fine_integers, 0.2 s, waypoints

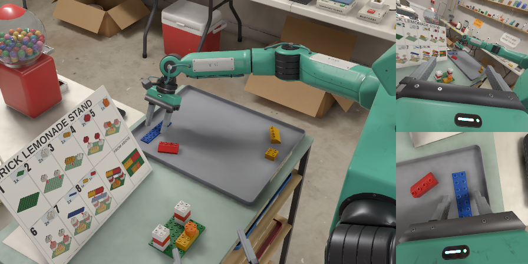R 782 -202 30, 6 47 -88, 99 -13 0, 54. L 326 341 328, 63 -77 -7, -75 -63 21, 110. Camera 118 803 1029, 34 -68 -65, -89 -46 1
78179,-20171,3041,-20813,-18287,-5221,5370,32622,34110,32786,17843,-6259,15053,11000

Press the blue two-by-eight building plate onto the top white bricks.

78195,-20179,2134,-20820,-18283,-5231,5370,32615,34093,32792,17837,-6271,15067,11000
